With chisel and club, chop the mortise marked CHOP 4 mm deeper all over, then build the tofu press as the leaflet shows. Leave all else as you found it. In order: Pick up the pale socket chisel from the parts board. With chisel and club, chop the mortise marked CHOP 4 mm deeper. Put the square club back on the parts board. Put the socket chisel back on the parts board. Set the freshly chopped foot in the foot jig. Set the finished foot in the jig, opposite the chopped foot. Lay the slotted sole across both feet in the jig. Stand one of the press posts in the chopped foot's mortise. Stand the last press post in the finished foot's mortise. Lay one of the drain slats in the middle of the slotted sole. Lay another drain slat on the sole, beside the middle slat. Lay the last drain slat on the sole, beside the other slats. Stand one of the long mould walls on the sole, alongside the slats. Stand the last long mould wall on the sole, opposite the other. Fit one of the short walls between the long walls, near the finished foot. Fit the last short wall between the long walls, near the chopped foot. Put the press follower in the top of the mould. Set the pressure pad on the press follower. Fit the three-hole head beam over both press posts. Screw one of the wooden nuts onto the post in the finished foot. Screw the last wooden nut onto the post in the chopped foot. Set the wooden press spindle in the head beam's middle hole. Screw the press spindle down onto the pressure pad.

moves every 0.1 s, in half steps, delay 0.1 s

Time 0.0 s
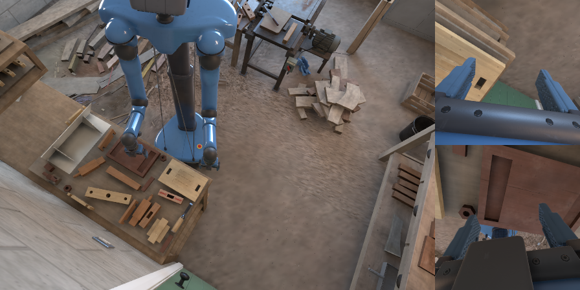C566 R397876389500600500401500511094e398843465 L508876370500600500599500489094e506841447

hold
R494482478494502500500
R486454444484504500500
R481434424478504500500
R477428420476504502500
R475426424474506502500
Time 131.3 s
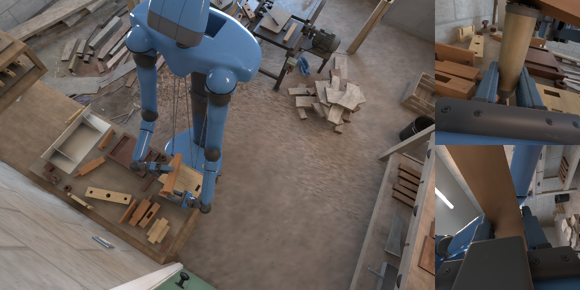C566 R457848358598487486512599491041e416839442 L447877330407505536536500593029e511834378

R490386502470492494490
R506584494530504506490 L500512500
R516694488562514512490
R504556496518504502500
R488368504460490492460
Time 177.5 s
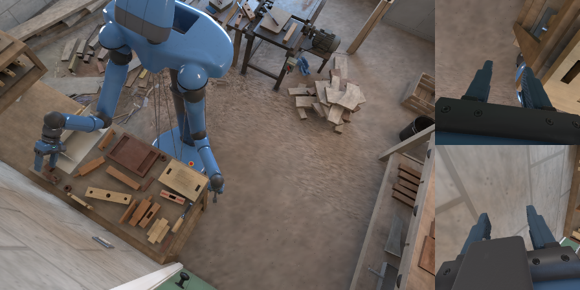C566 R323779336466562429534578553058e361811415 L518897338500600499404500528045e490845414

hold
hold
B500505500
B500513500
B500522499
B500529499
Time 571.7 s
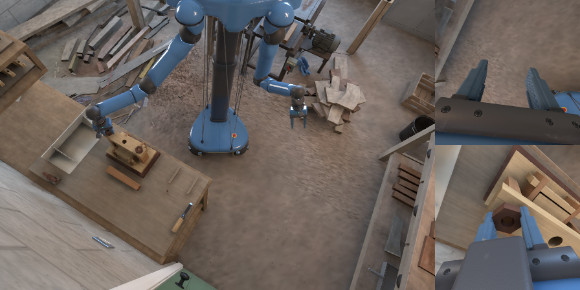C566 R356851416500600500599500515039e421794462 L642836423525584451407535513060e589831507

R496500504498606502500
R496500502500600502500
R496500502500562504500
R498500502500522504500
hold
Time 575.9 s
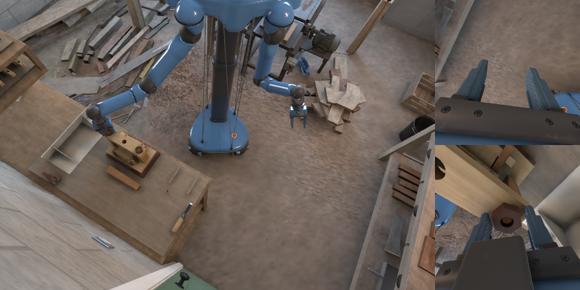C566 R356851416498600500405498468052e422795463 L642836423525584451407535513060e589831507

R500500500500502500460
R500500500500502500460
R500500500500506500500
R498500500500542500500
R498500500498582500500
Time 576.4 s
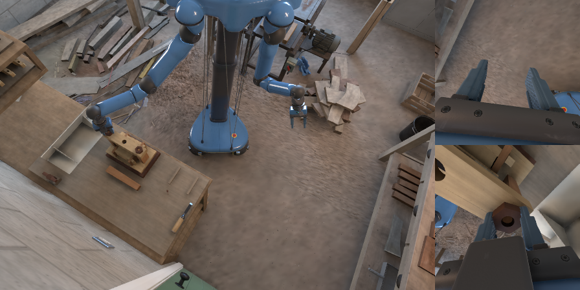C566 R356851416498600500403499475039e422795463 L642836423525584451407535513060e589831507

R500500500498600500500
R498500500498604500500
R498500500498604500500
R498500500498604502500
R496500500498604502500
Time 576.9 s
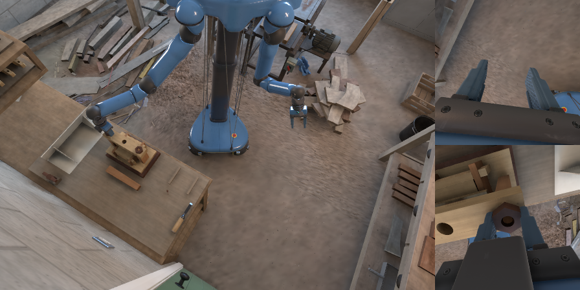C566 R356851416499600501423499564039e421794462 L642836423525584451407535513060e589831507

R496500500496604502500
R496500500496604502500
R496500500498602502500
R496500502498602502500
R494500502498604502500
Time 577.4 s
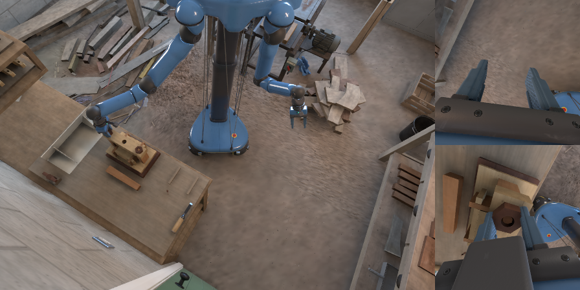C566 R356851416499600501510499600039e421794462 L642836423525584451407535513060e589831507

R494500502498604502500
R496500502498604504500
R496500504498604504500
R496500504498596502500
R494500504498560502500
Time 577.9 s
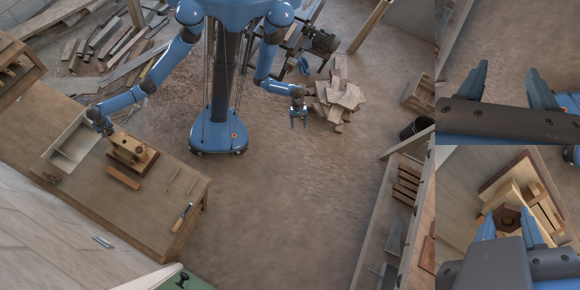C566 R356852416499600501588500548039e421794462 L642836423525584451407535513060e589831507

R496500504498524502500
hold
hold
R494500504500514502500
R494500504500524502500
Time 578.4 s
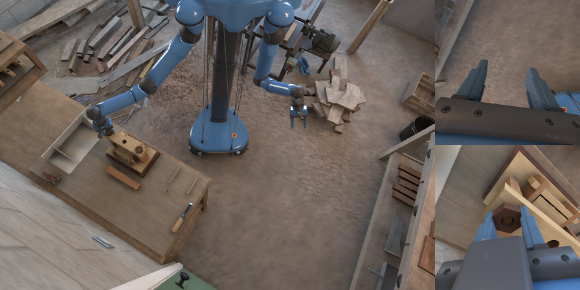C566 R356852416499600500595501532039e421795462 L642836423525584451407535513060e589831507

R496500504500520502500
hold
hold
R496500502500506502513
hold
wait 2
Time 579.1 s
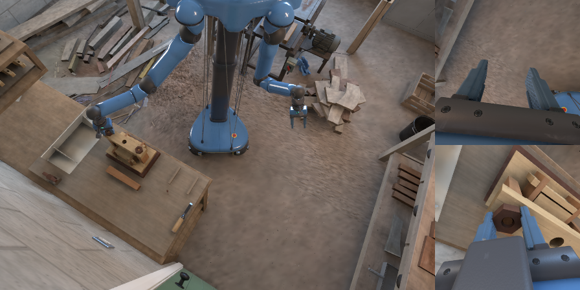C566 R356852416499600500597501523040e421794462 L642836423525584451407535513060e589831507

hold
hold
R500498502
R502488500
R502474500
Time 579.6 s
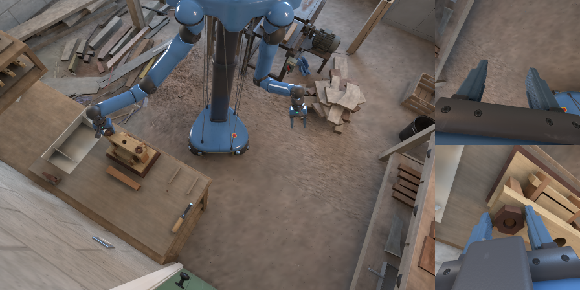C566 R356851416498600500598502521053e422795463 L642836423525584451407535514060e589831507

R500456500
R500448500
R500464502
hold
hold
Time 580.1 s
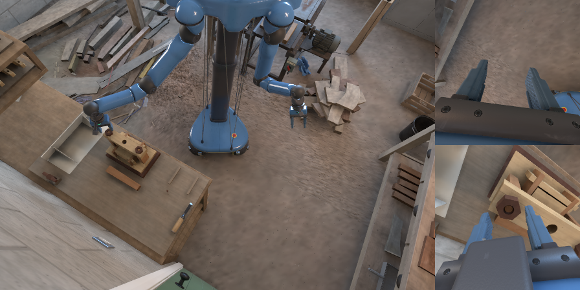C566 R356842416498600500598502521053e421794462 L642836423525584451407535513060e589831507

hold
R484496492496490504490
R468492486494478508500
R460488484494476510500
R460490486494476512500
R462488484494476514500
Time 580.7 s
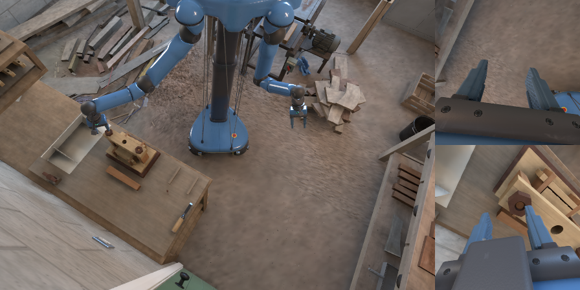C566 R350840414494600497594507533053e419791461 L642836423525584451407535513060e589831507

R466490486494478512500
R478492492496486508500
hold
hold
hold
